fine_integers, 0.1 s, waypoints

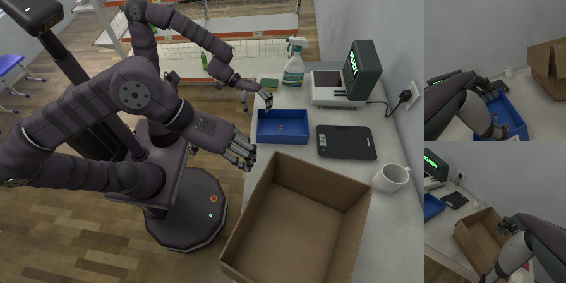R 453 -203 429, 0 0 -100, 100 0 0, 114, tips 15 -24 137, 21 109 141, 4 109 141, -13 110 136, -28 111 118. L 512 182 153, 34 -42 -84, -92 0 -38, 60, tips 15 -4 140, 21 -80 141, 4 -80 141, -12 -81 136, -27 -84 121. Camera 560 -470 882, -24 54 -81, 97 19 -16
45287,-20334,42928,-22208,-22205,9,11420,1511,-2437,13742,2105,10921,14063,394,10946,14055,-1255,10999,13595,-2808,11108,11815,51218,18187,15336,20118,-22059,8794,6049,1458,-443,13966,2093,-7981,14080,417,-8005,14056,-1244,-8091,13594,-2737,-8364,12085

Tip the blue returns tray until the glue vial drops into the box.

45200,-20403,42944,-22216,-22207,10,11420,1511,-2436,13742,2106,10920,14064,394,10946,14055,-1255,10998,13595,-2808,11107,11815,51471,18379,13437,19895,-21986,9607,6088,1469,-415,13966,2091,-7998,14082,418,-8021,14060,-1246,-8077,13591,-2737,-8332,12077
